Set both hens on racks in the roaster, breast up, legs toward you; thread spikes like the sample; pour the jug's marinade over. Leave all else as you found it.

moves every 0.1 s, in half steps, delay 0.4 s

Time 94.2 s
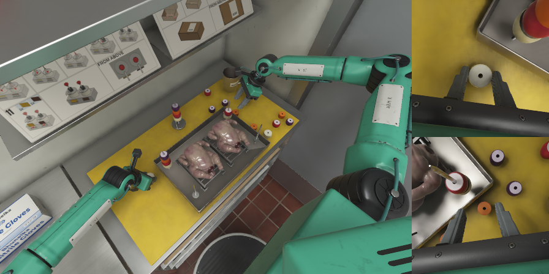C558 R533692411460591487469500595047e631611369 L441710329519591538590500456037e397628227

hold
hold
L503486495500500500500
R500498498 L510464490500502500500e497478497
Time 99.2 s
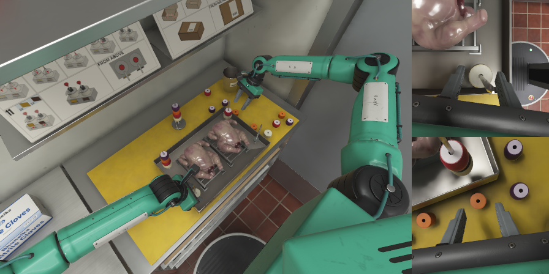C558 R535700414465591476444500583047e623613374 L488698309536590524556500417049e401623238

R489530487502494500479
R494518490
L503498497
hold
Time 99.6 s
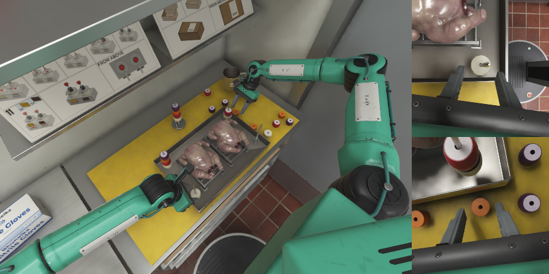C558 R533707411469590471431500572047e617615376 L485690307536590524556500417049e399618233

hold
hold
hold
hold
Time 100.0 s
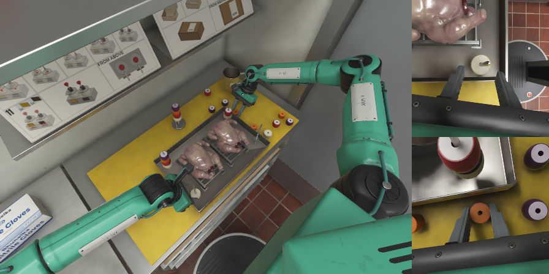C558 R532710410469591471430499572030e615617377 L485690307536590524556500417049e398618233

R501478496
R499454496
R500424492500502500500
R502404484e523468489
R500390482 Le500494502
R500390482
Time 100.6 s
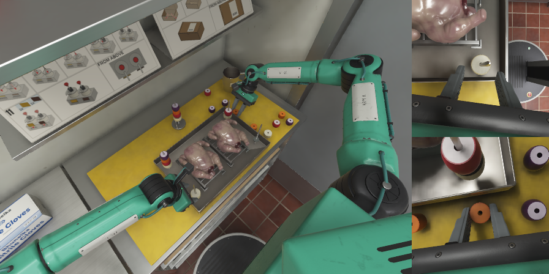C558 R532708410469591471430499572029e616616376 L485690307536590524556500417049e398618233

R500390484
R500398484498500500500
R499418487
R500442490e500482498
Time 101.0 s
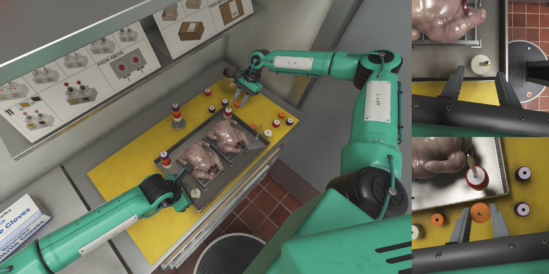C558 R532688408469591472431499572029e622610374 L485690307536590524556500417049e398617233

R500470492
R499488496
hold
hold
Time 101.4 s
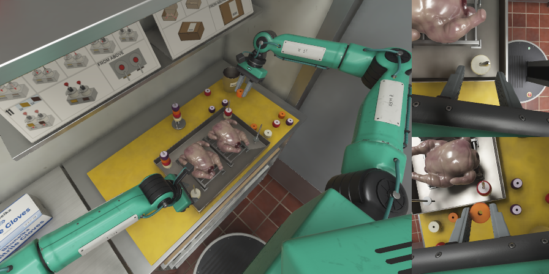C558 R532668406469591471431500572029e627607371 L485690307536590524556500417049e398617233

R485500486
R465502476
R449506470
R447510470
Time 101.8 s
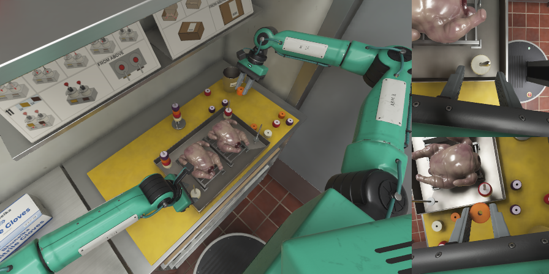C558 R532666405469591471431500572029e627605371 L485690307536590524556500417049e398617233

R466516478
R488522489
R499526496
R500530498
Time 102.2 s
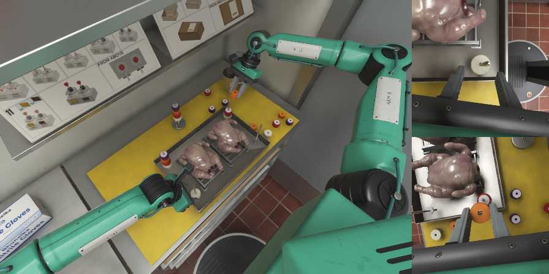C558 R524668401470591471431500572029e624605373 L485690307536590524556500417049e398617233

R500546498
R500558498
R500558498
R500546498500500500513e484506507
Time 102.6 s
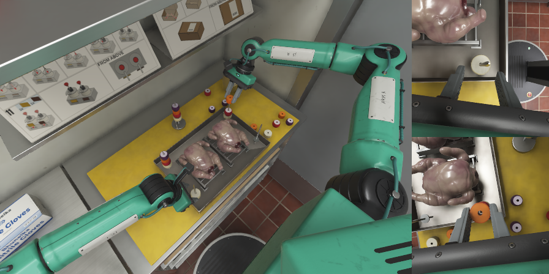C558 R521673399469591471431500572029e621606374 L485690307535590524556500417049e399617233

R501524496
R501506496
R501500496
hold
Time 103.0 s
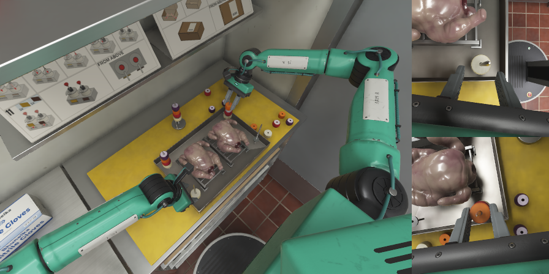C558 R521685399469590470431500572029e619609375 L485690307536590524556500417049e398617233

hold
hold
hold
hold
R499496496
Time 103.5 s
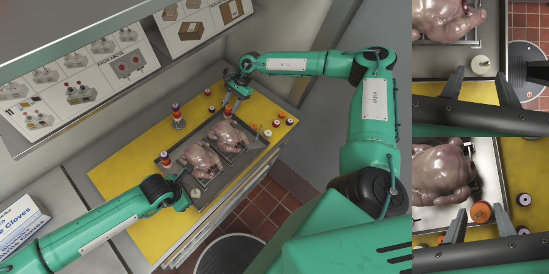C558 R521687399469590470431500572042e618609375 L485690307536590524556500417049e399617233

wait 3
R508476502
R514456511
R515452526505500497500
R511466541508500494509
R502502564513500487500
R492540582517500481500
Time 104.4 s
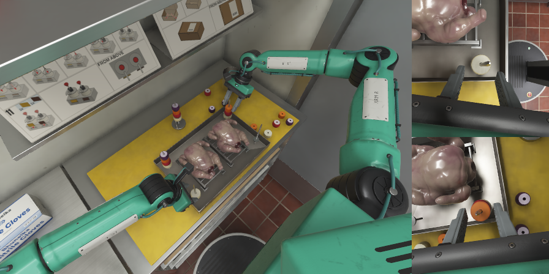C558 R522684400469590470431500572042e619609375 L485690307536590524556500417049e399617233

R487570585519500480500
R489580575518500484500e415514524
R494570554513500487500
R498548536510500492500
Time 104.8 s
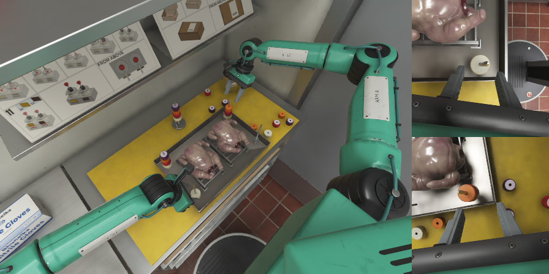C558 R524681411475594477431500572051e617607376 L485690306535590524556500417049e398617233

R500524516507500495500
hold
hold
R499498496
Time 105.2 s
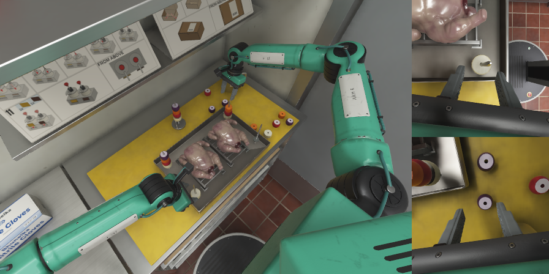C558 R521697426487598486431501572051e601609381 L485690307536590524556500417049e399616233

hold
hold
R499514496
R497530493
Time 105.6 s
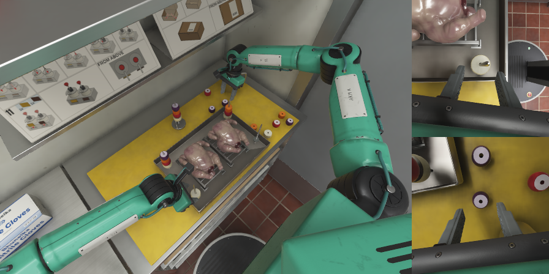C558 R522699428488599488431500572051e598610381 L485690307536590524556500417049e399616233

R495542493498500502500
R493542494
R495536493
R495526493
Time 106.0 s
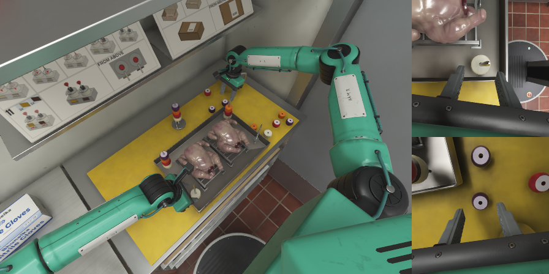C558 R521701428488599488431500572051e598611381 L485690307536590524556500417049e399616233

R497510495502500500500
hold
R501498496
R501498496500500500478
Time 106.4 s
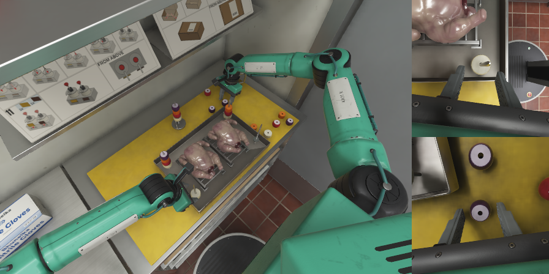C558 R520710427487598487431500572051e595615382 L485690307536590524556500417049e399616233

hold
R500498498
hold
hold
